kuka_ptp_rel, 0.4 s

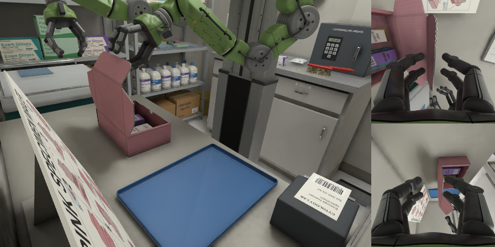R joints 12 29 49 38 142 160 -66, 620 -188 1130, 1 48 -87, -100 2 0, 44, tips 18 -30 146, 18 30 146, -18 30 147, -18 -31 146. L joints -32 -31 65 94 128 92 -2, 544 28 1148, 82 -4 -57, 57 1 82, 34, tips 18 25 147, 18 -25 146, -18 -25 147, -18 25 146. Torso joints 812. Base. Camera 823 639 1279, -59 -67 -46, -77 64 5

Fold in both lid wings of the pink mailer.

R: PTP_REL {A1 0.08, A2 0.26, A3 -0.36, A4 -0.04, A5 0.17, A6 -0.18, A7 0.05}
R: GRIP(43.9)
L: PTP_REL {A1 21.62, A2 -5.83, A3 8.50, A4 2.55, A5 17.02, A6 17.41, A7 -19.86}
L: GRIP(34.3)
